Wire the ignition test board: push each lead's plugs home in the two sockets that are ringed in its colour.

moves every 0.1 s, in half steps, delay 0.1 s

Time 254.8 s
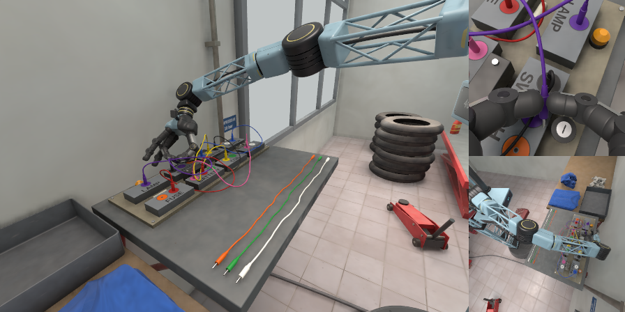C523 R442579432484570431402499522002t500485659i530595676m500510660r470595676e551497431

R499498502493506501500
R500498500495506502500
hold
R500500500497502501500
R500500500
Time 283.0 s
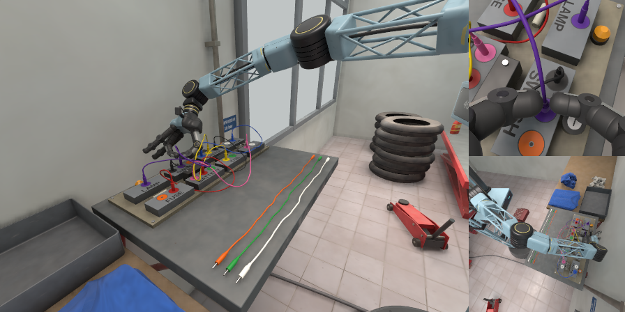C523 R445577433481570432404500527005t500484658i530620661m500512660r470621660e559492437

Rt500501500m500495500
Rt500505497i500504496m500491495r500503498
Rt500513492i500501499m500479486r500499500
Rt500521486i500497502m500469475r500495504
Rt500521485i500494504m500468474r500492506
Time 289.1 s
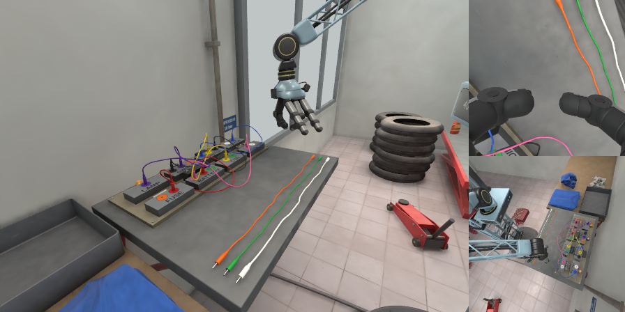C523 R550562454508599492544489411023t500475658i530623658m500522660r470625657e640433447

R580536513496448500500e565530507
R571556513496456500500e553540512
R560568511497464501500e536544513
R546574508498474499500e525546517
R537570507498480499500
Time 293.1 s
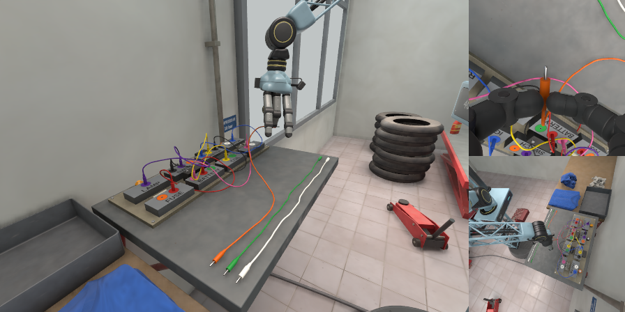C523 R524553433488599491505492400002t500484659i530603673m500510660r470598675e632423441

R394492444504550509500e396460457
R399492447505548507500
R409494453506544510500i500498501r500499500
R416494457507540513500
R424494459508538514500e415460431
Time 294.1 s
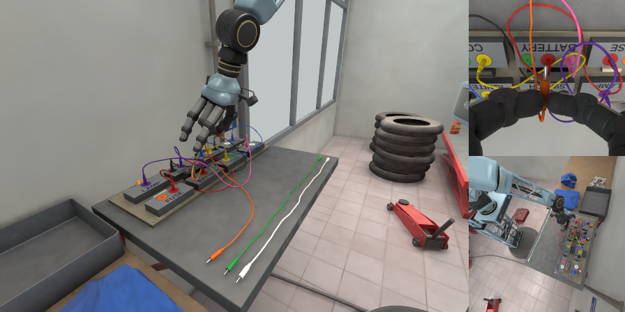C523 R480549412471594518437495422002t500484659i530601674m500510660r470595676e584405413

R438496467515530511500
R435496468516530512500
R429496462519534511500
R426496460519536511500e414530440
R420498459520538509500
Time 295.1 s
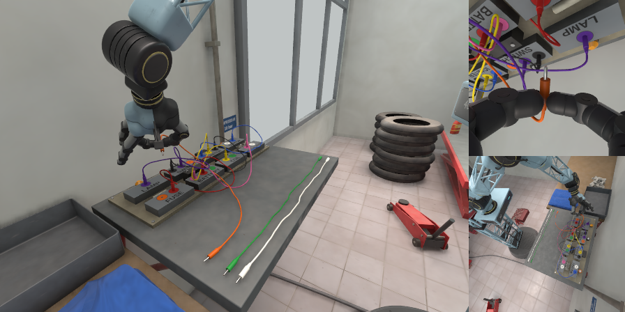C523 R444552394483577562403499474002t500485659i530601674m500510660r470595676e540419378

R488586493517520503500
R498584499512516502500
R500578500511512501500
R500562500509510500500
R500542500507506499500e478546490
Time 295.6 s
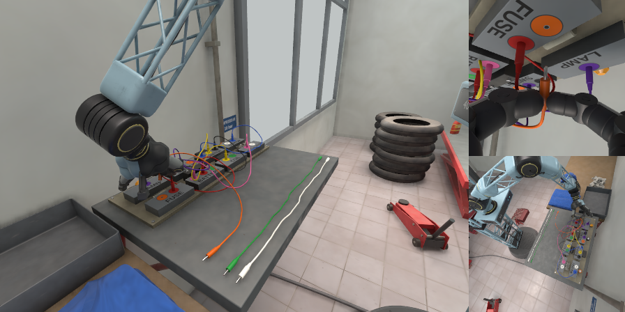C523 R441572392493568573400500491002t500485659i530601674m500510660r470595676e523441369

R500520500
hold
R502500501
hold
hold
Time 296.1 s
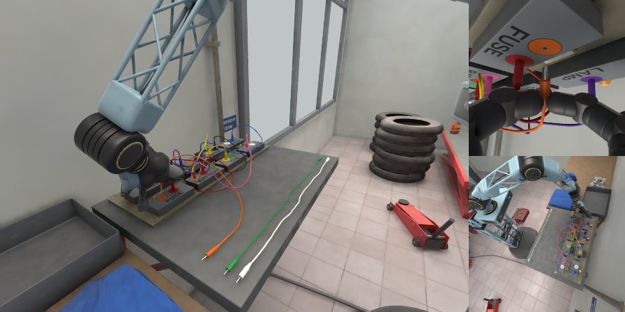C523 R441576392495567574400500493002t500485659i530601674m500510660r470595676e520447367

hold
R502510497
R502518492499500502500
R502520492
R502516497
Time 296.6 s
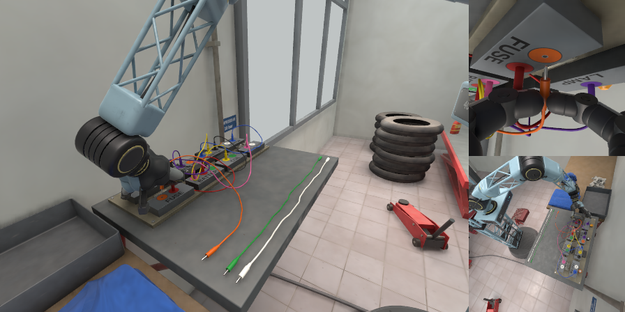C523 R441578391495567574400500493002t500485659i530601674m500510660r470595676e520448367

R501510498
R501506498
R499504497
R500506496
R501504494498500499500
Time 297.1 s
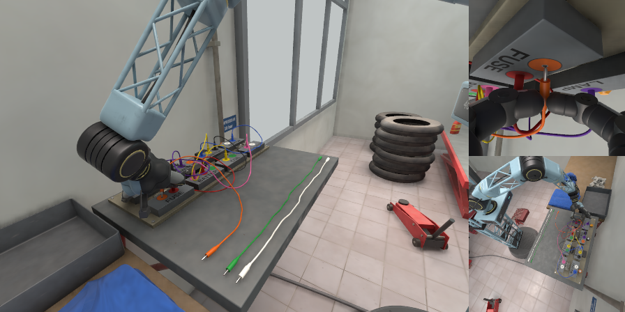C523 R442580391494567574400500493002t500485658i530601674m500510660r470595676e519449366

R501502494
R499498493
R501498489497500501500
R500496484
R501496482496500500500
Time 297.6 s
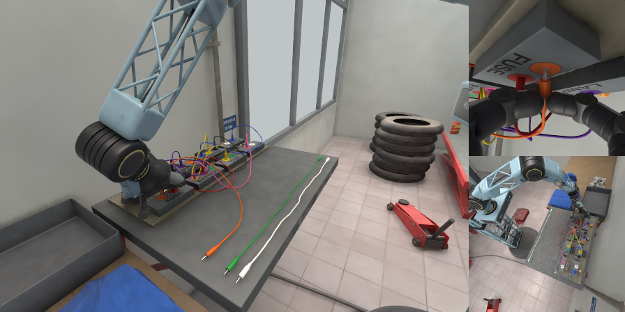C523 R442580389495568573400500493002t500485659i530601674m500510660r470595676e519449366

R500496479
R500498479496500500500
R499500481
R499500486497500501500
R500502488
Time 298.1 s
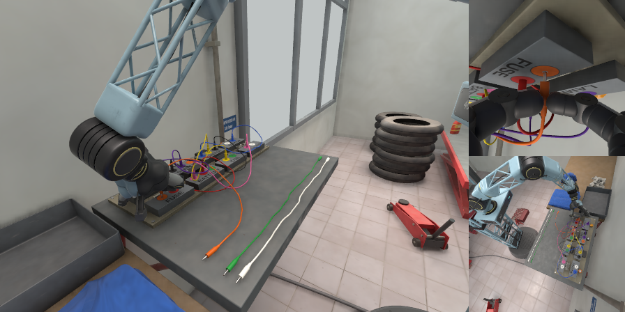C523 R442579385495570571400500493002t500484659i530601674m500510660r470595676e519448365

hold
R499502497498500499500
hold
hold
Rt500515490i500499500m500477485r500501500
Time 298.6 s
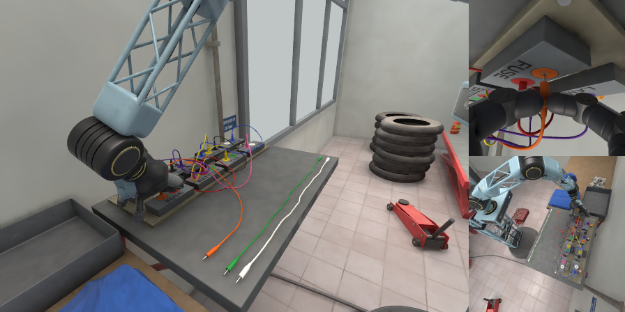C523 R442579384495571571400500493002t500484659i530601674m500510660r470595676e519447365

R500504500t500521485m500469476
R500508500t500522484i500499500m500468475
R498512499t500523484i500497501m500467474r500499500
R498518499i500496502
R498524499e495518504
R500528500e494520506
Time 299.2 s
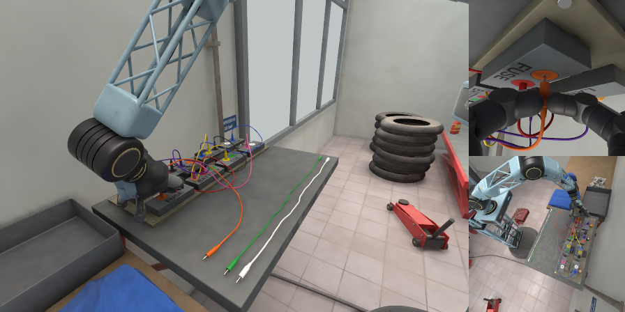C523 R442580384495570571400500493002t500484659i530597675m500510660r470595676e519448365

R498530503
R499518502
R498512503
hold
hold
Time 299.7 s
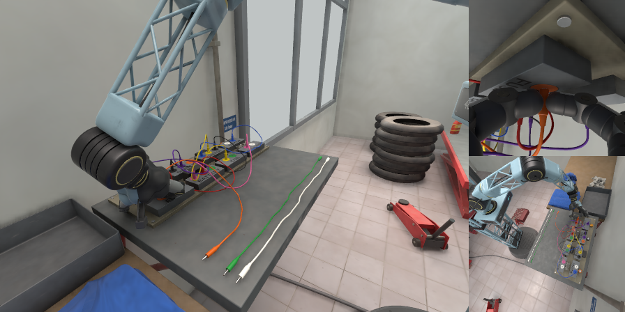C523 R442583384494571571400499493002t500484659i530596676m500509660r470595676e518450365

R498510503
R498512503
R498516503
hold
R497516505
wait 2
R498512503t500513493m500481489
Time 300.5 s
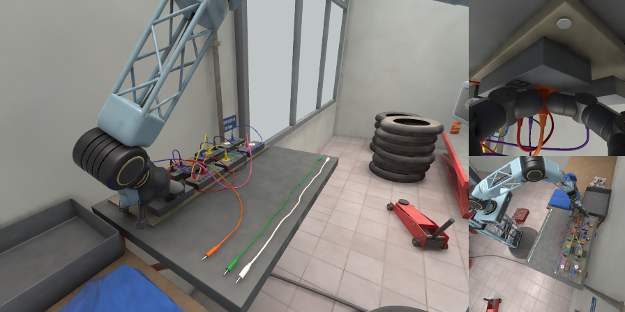C523 R442584384494571571400499493002t500484659i530597676m500509660r470595676e518451365

R498508503t500501500i500499500m500499500
R498504503t500499500i500499500m500501500
R498502503i500499500
Rt500498500i500500501m500502500
Ri500499501m500502500
Rt500494500i500501500m500505500r500502499
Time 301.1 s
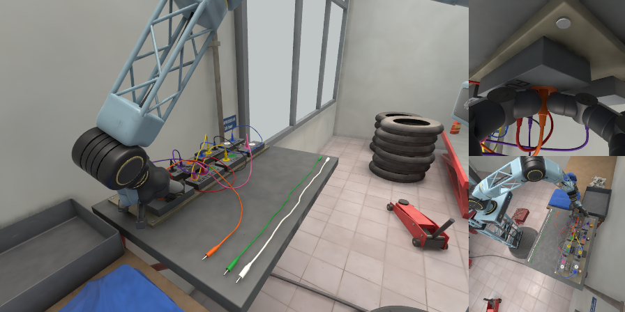C523 R442584384494571570400499493004t500483659i530598675m500510660r470595676e518450365

R501498503t500491499i500507496m500509500r500515492
R500490500492500498500t500489499i500518489m500511500r500520489
R500478496480500498500t500495499i500520487m500508500r500517490
R500464491469502498500t500500499i500517488r500515490
R502456488461502496500i500511491r500512491e543458575
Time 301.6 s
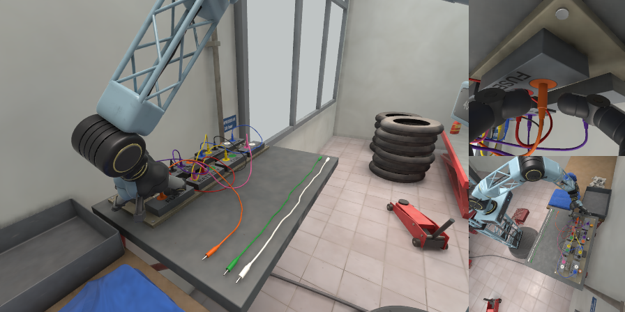C523 R442581383495576564400500492025t500473658i530616665m500521660r470613666e520448368

R502448485456500496500t500502500e550458586
R505444482455496495500i500504496r500504496e557460590
R520428472456484496500r500502498e568448587
R537418459459470495500
R545418452464458495500r500504496
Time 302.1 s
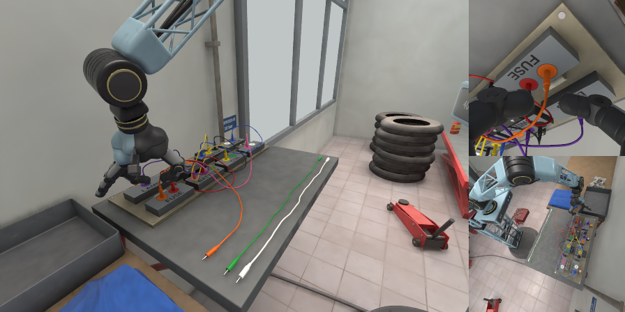C523 R445567377495594533401500485023t500475658i530624657m500522660r470622660e533436388

R548432451471450495500
R543456456478446494500e558478560
R539476460484444496500r500503497e543496554
R534492464489442496500e532508546
R532502468492442498500e524512539
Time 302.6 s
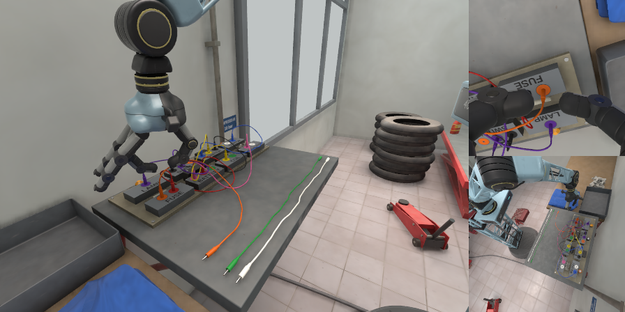C523 R456555365489599510418497443023t500475658i530624657m500522660r470621660e549426403

R530508467494442499500e520518539
R529510468494442499500r500503497
R530512471494442499500
R528510470494442499500
R529510468495442497500r500503497e509532533
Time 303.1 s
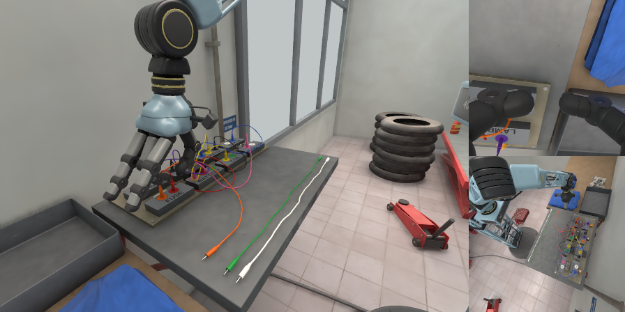C523 R463557357488599499457494410023t500475658i530624657m500522660r470620661e554430412

R528510470497442498500e505538532
R528510470497442498500
R528510470497442498500r500503497
R527510469496444495500e496538519
R527510469496444495500r500503497e493542517
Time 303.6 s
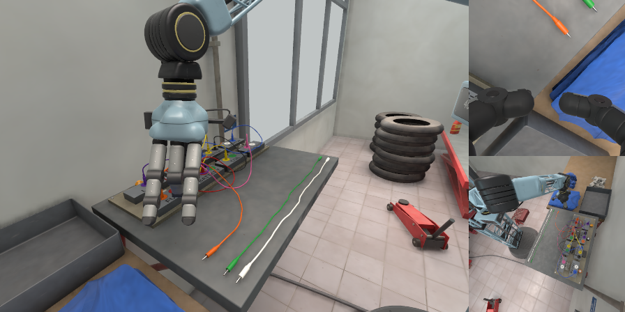C523 R471559348493599491508491401023t500475658i530624657m500522660r470618663e556438419

R527512469498442496500r500503497e490540513
R527512469498442495500e484536507
R528518467498444495500e482536504
R525526468500446496500e475538495
R527548469500450496500r500506495e470546492
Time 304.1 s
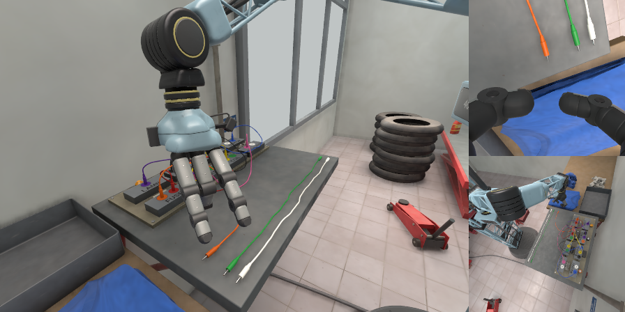C523 R478563340503599488555488417023t500475658i530624657m500522660r470616665e553447422

R523566472500456496500e466552490
R519580474500466496500e464554487
R515578481502476497500r500505496e467550486
R513566485501484498500r500505496e473542487
R508550491501488498500r500505496e483530493
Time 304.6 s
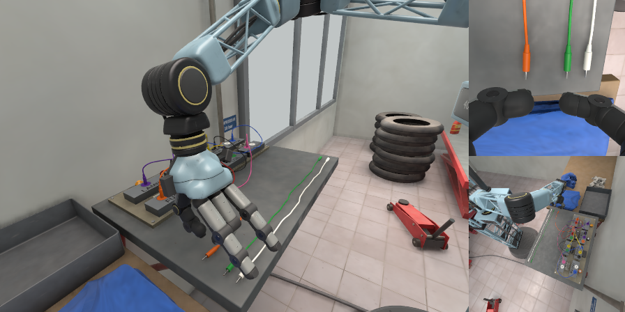C523 R483580334511599491578486439023t500475658i530624657m500522660r470619662e544460419

R505526496r500504496e491514495
R501508498r500503497e498502499
hold
hold
R499510518500506500500t500502500m500498500
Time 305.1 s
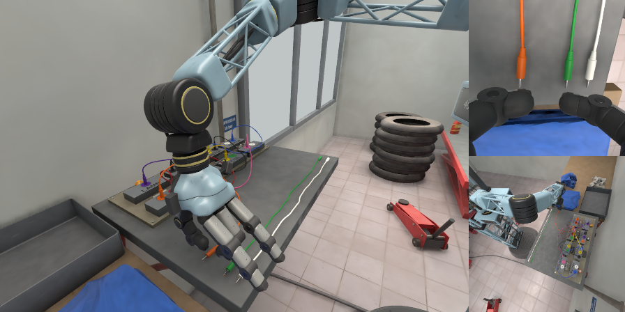C523 R484585333511599491580486442023t500475658i530624657m500522660r470624657e542464418

R498520536500510500500t500505500m500495500
R497528549500514500500e518516524
R497532546500514500500t500504500m500495500e517520523
R497532530500510500500t500503500m500495500e508520514
R499526511t500503500m500495500e500516504
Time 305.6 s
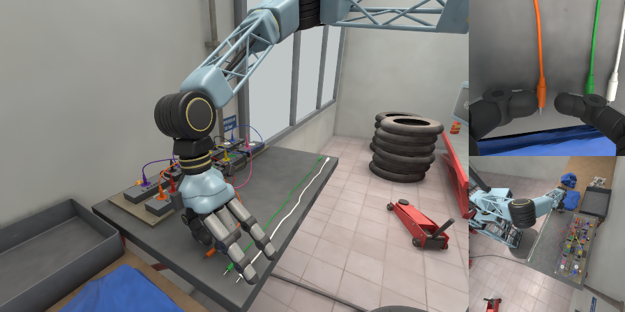C523 R483592342511599491574486435013t500480658i530624657m500517660r470624657e545467422

R500514500t500504500m500495500e499508502
Rt500504500m500495500
R502500501t500504500m500495500
Rt500504500m500495500
Rt500505500
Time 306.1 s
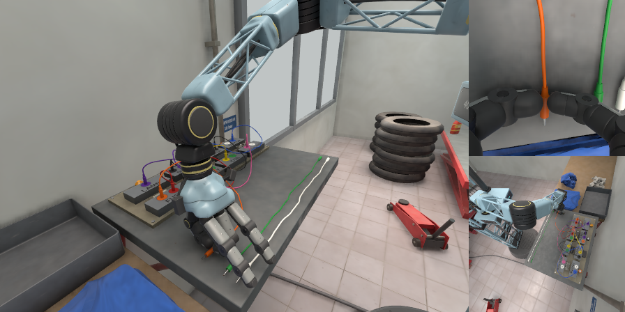C523 R483594343511599490574486434002t500484659i530624657m500510661r470624657e545469423

Rt500501499i500499501m500497498r500499501
Rt500502497i500496504m500494496r500495504
Rt500504496i500493506m500491494r500493506
R500498500t500506496i500492506m500490494r500492506
R500478500t500510494i500492506m500485490r500492506
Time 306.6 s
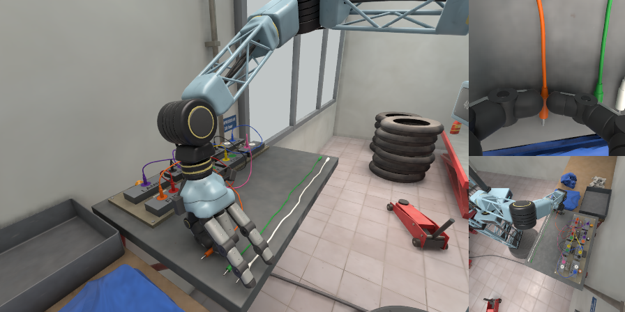C523 R483594343511599491574486434002t500484658i530620661m500510661r470620661e545469423

R499454502502502501500t500511493i500492506m500482488r500492506
R496424511503508499500t500513492i500492505m500480487r500492505e519452504
R492404523504514498500i500492505r500492505e527442506
R484388537505522496500i500492505r500492505e533434507
R481384546508530493500i500492505r500492505e532424500
